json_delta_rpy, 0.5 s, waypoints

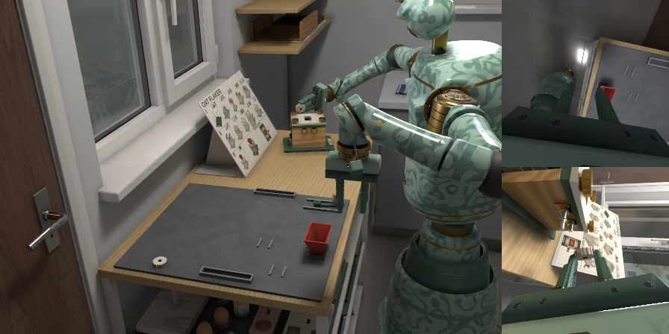R 517 -483 120, 67 72 -15, -7 26 96, 31. L 322 459 209, -1 0 -100, 99 -17 -1, 38. Base. Camera 340 1448 772, 18 -89 -43, -98 -18 -5

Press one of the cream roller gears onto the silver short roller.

{"right": {"position": {"x": 5.0, "y": 9.8, "z": -25.6}, "rotation": {"roll": 14.7, "pitch": 2.6, "yaw": 6.8}, "grip": 0.00}, "left": {"position": {"x": 0.2, "y": 0.1, "z": -0.2}}}
